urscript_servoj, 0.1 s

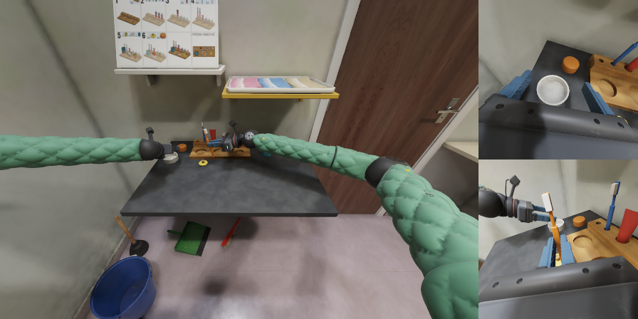R joints 77 30 -84 94 -54 20 -50, 851 145 120, 20 95 -22, 98 -21 0, 11. L joints 109 61 -124 115 23 -51 -88, 864 377 82, 86 8 -50, 9 -100 0, 99. Torso joints 538. Base. Head 0 34. Camera 152 3 514, 82 0 -57, 0 -100 0
servoj([1.3391, 0.5316, -1.4618, 1.6487, -0.9396, 0.3409, -0.8667]) # right
rq_move(229) # right
servoj([1.8983, 1.0686, -2.1647, 2.0071, 0.4086, -0.8975, -1.5331]) # left
rq_move(25) # left
set_torso([0.538])
set_base([0.000, 0.000, 0.0000])
set_head([0.0001, 0.6016])

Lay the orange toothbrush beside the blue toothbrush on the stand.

servoj([1.3382, 0.5124, -1.4835, 1.6462, -0.9590, 0.2144, -0.8380]) # right
rq_move(255) # right
